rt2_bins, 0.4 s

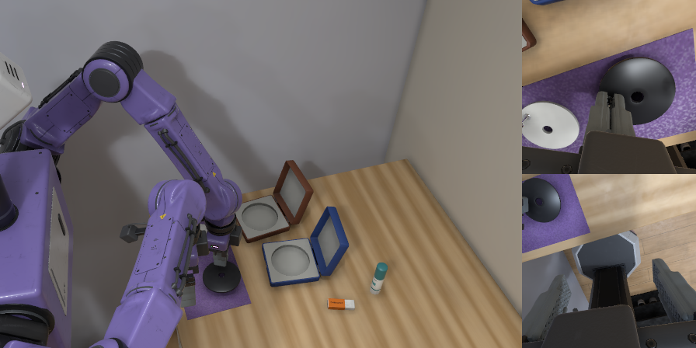R 351 -74 234, 0 0 -100, 0 -100 0, 94. L 446 93 45, 0 0 -100, -40 -92 0, 6. Camera 329 -704 1146, 17 68 -71, 98 -21 4

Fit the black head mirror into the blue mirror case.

0 128 128 128 128 128 128 0 192 135 146 128 128 154 255
